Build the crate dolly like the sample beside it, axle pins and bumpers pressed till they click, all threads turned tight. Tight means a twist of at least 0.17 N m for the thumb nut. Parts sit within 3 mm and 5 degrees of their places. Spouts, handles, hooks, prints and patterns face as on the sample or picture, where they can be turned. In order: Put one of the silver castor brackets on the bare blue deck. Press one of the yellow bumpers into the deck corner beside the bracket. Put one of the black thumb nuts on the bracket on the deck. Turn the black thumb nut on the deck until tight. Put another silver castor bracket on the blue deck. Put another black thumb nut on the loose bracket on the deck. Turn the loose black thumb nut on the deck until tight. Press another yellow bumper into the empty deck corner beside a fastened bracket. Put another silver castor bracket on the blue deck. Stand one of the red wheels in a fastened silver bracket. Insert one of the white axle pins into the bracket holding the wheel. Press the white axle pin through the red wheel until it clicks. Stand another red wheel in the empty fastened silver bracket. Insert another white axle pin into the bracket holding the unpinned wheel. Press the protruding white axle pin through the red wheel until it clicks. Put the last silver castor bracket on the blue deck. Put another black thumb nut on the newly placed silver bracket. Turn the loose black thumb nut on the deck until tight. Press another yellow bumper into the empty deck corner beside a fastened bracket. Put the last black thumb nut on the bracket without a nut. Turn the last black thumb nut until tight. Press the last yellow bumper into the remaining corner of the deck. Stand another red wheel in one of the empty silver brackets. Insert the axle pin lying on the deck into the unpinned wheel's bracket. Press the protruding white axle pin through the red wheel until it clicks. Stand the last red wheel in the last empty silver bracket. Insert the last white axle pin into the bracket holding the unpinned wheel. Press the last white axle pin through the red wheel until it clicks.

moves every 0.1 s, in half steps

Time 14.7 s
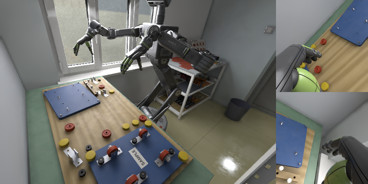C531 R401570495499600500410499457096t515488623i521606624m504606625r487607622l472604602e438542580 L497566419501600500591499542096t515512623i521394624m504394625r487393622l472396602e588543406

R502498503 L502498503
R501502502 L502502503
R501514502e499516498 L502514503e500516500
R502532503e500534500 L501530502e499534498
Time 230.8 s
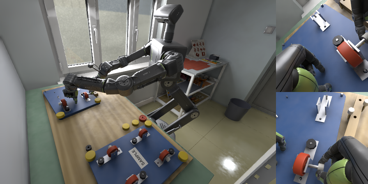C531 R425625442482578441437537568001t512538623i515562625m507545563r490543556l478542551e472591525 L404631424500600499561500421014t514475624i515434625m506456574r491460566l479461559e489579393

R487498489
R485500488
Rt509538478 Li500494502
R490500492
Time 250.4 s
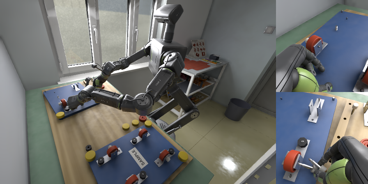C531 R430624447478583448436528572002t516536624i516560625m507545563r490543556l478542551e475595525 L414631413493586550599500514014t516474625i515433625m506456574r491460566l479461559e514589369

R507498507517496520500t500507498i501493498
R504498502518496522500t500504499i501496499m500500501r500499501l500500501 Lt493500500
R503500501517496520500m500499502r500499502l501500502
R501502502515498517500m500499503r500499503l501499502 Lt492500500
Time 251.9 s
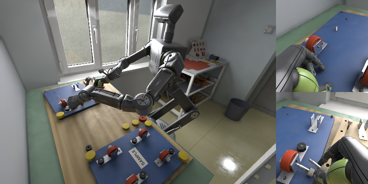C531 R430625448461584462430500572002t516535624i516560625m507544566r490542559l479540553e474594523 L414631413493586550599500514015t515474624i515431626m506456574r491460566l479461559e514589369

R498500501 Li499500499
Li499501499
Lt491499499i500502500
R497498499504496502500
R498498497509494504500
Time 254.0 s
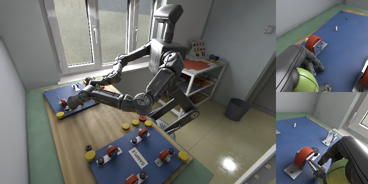C531 R426625442458590485416468544002t516535624i516560625m507544566r490542559l479540553e472586514 L414631413493586550599500514015t515474624i515433625m506457574r491460566l479461559e514589369

R492498495
R495500496
R496500498
Rt502505498i500493498m500500501
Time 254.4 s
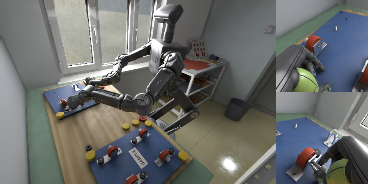C531 R425625441458590485416468544002t515535624i516560625m507544566r490542559l479540553e472586513 L414631413493586550599500514015t515474624i515433625m506457574r491460566l479461559e514589369

Rt502507498i500492498
Ri501491497m500500499r500500499l500501499 Lt490498500
Rt503511496i502489496r500500498
R496500498t503523491i504478490r500500499
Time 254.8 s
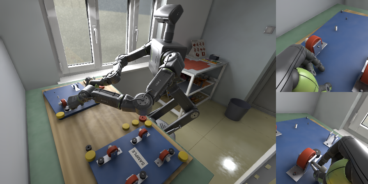C531 R425624441458590485416468544002t516535624i516559625m507544565r490542558l478541553e472586513 L414631413493586550599500514014t515474624i515433625m506457574r491460566l479461559e514589369

R492500495t505536481i507466481
R490500495t506540477i509462477m500501499r500501499l500500499
R489500493
R489500490t506539478m500501498
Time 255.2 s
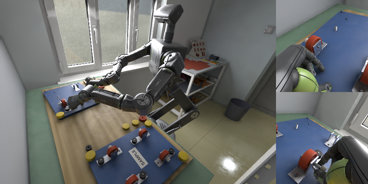C531 R424625440458590485416468544000t516537623i516559625m507545564r490543557l478541552e472585512 L414631413493586550599500514014t515473625i515433625m506457574r491460566l479461559e514589369

R489498490i509462476r499500499
R490498492 Lt491499499
R490500492
R490500492
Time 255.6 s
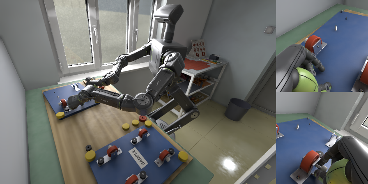C531 R423625439458590486416468545000t515537624i516558625m507545563r489543556l478541552e472585510 L414631413493586550599500514013t514473624i515433625m506457574r491460566l479461559e514589369

Lt491500499
R496500498
R502500503e495494508
Lt491501499
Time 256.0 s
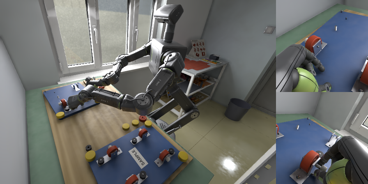C531 R423625439458590485416468545000t516537624i516558625m507545563r489543556l478541552e472585511 L414631413493586550599500514014t515473624i515433625m506457574r491460566l479461559e514589369

hold
Lt491500499
hold
Rt505532484i507468483 L506524501t491499500
Rt501513495i502487495 L506516501
Rt500499500i500501500 L506504501t492499500
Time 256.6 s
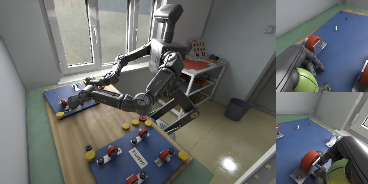C531 R423625439458590485416468544000t516537624i516559625m507545563r489543556l478541552e472584511 L414631413493586550599499514014t515473624i515433625m506457574r491460566l479461559e514589369

Rt500497500i500503500 L503486501t492500500
Rt501496500i500504500 L503468498t493501500
Rt500483500i499517500m500500503r500499504l500499503 L510446494497502502500t499501500
R502496503t500470500i500533500m500499507 L522438489491502501500t506501500
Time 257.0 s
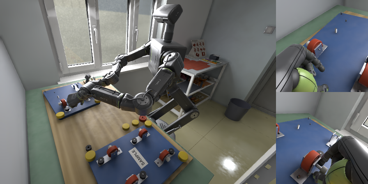C531 R423625439458590485416468544010t516530624i515563624m507545563r489542557l478541552e472584511 L415625412494587549599499513014t507473624i515433625m506457574r491460566l479461559e514586367

R500488504i500540498m500497506r501497504 L534438479488504500500t507500500
R500478504i501528497m499499507r500499505l501498503 L545444470483506499500e526460463
R502470503499498498500t499495500i500502500m499500505r500499505l501498503 L556450461478506499500
R501466502501496497500i500491502r500501503l501499503 L568454454476508499500t501500500
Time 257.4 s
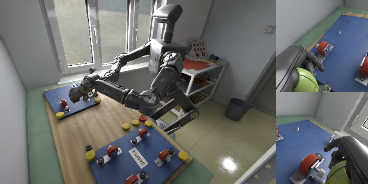C531 R423621439459590485416469544053t515504624i515600623m506543572r490540564l478539557e471583512 L424614405495593538599501510014t514473624i515433625m506457574r491460566l479461559e521578359

R499466503503490498500i500490502m500500502r500500502 L573454451475510497500
R499470503507484496500l501500502 L573456451473510498500
R497480502507478493500 L573458451473508498500
R494490501509474492500 L572458449472508496500
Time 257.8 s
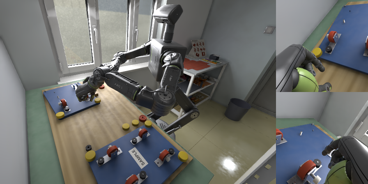C531 R423616439462591485411469535049t515504624i515591625m506543574r490540566l479538559e468579515 L437606394498598521600501504014t515474624i515433625m506457574r491460566l479461559e533570351

R495496503509470492500l500501501e488482526 L563462454475508497500
R494498501509468492500 L554466462480508498500
R494500501511468491500 L544474473485506498500
R496500500511468491500 L532482480487504498500
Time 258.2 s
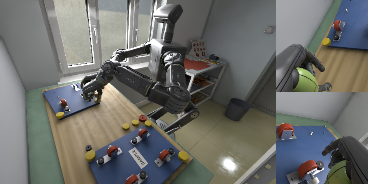C531 R421616439473595485404474509048t515504624i515590625m506543574r490540566l479539560e466576521 L452598383500600503600500498014t515474624i515433625m506457574r491460566l479461559e543563348

R496500500509468492500 L517490490
R496500500509468492500 L506494499
R494500501511468491500e493480516
R494498501511468491500
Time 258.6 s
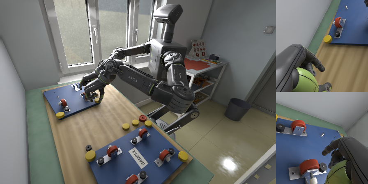C531 R421616439483598488403481483048t515504624i515590625m506543574r490540566l479539560e465573526 L454597382500600500600500497014t515474624i515433625m506457574r491460566l479461559e545562347

R496498500511468491500
R496500500510468489500
R494500499508468490500
R496500500509470492500
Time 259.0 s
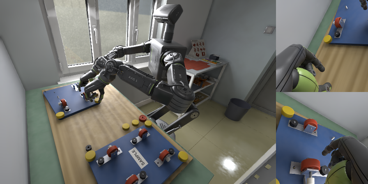C531 R419617438492599493409490459048t515504624i515590625m506543574r490540566l479539560e464570528 L454597382500600500600500497014t515474624i515433625m506457574r491460566l479461559e545562347

R497500499509472492500
R497498499507476493500
R498498501507482496500
R498498501503486498500
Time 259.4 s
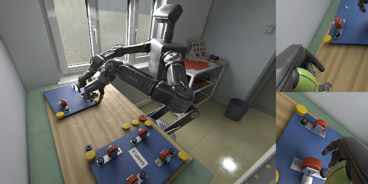C531 R419617438498600499418498443048t515504624i515590625m506543574r490540566l479539560e464568527 L454597382500600500600500498014t515474624i515433625m506457574r491460566l479461559e545562347

R500498500502492499500
hold
hold
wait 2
R502498503
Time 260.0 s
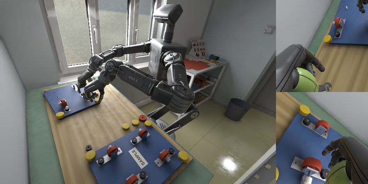C531 R419617438499600500420499440048t515504624i515590625m506543574r490540566l479539560e464568526 L454597382500600500600500497014t515474624i515433625m506457574r491460566l479461559e545562347

R503496505
R505496504
hold
hold
hold
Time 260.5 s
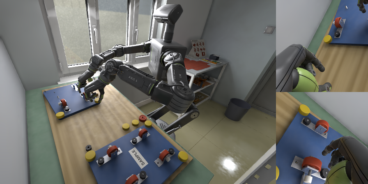C531 R419617438499600500420499440048t515504624i515590625m506543574r490540566l479539560e464568527 L454597382500600500600500497014t515474624i515433625m506457574r491460566l479461559e545562347

R501506502t500503500i499496500
R502514499t500508500i500491500m500500498r500500499l500500498e500502493
R502524499500502500500t500501500i500499500m500501500r500500501l500500499e502506492
R502526499t500499500m500500501r500500501
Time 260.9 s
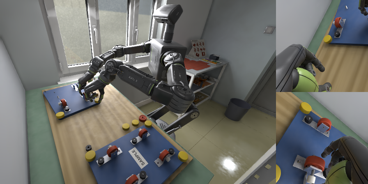C531 R419621438499600500419499441042t515507624i515586625m506544574r490540566l479539559e464569526 L454597382500600500600500497014t515474624i515433625m506457574r491460566l479461559e545562347

R501524502m500500501r500500501l500500501
R501516502
hold
hold
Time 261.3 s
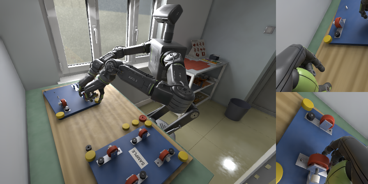C531 R419625438499600500419499441045t515506624i515588625m506544574r490540566l478539560e464571525 L454597382500600500600500497014t515474624i515433625m506457574r491460566l479461559e545562347

Ri500498500
Rt500508500i500491500m500500499r500500499l501500499
R502498503t500503500i500497500m500499500l501500500
Rt501511500i501489500m500500499l500500499
Rt500499500i500499500m500500501l500500501
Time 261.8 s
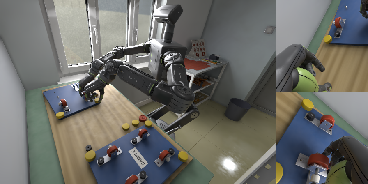C531 R419625438499600500419499441036t515511624i515582625m506543574r490540566l479539559e464571526 L454597382500600500600500497014t515474624i515433625m506457574r491460566l479461559e545562347

R501498502t500503500i500495500m500501500l500499500
Rt500501500i500497500l500500501
Rt501514499i501486499m500500498r500500499l500500499
Rt502525496i502475495m500500497r500500497l501500497
R501498502500502500500t503537491i504464490m500500497l501500497
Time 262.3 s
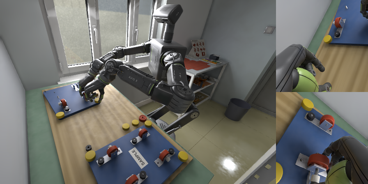C531 R419625438499600500419499441033t514513624i515579625m506544572r490540564l479539558e464571525 L454597382500600500600500498014t515474624i515433625m506457574r491460566l479461559e545562347

R500498500t504538489i504462488m500500497r500500497l501501497
R497496499500502500500t504536489i504462487m500500497r500500497l501501497
R500496500500502500500t503529489i506458483m500500497
R498496501500504500500i507460485m500500497r500500497l500500498
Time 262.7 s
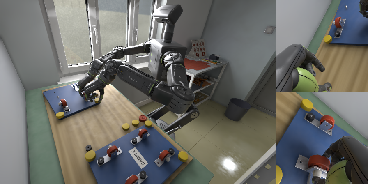C531 R418625437499600500419499442021t515523623i514575625m506544568r490540561l479540555e464571524 L454597382500600500600500498014t515474624i515433625m506457574r491460566l479461559e545562347

R497496499500506500500m500500497l500500498
R498496501t504533488i506462485m500500497r500501497l500500498
Rm500500497l500501498
Ri505464485
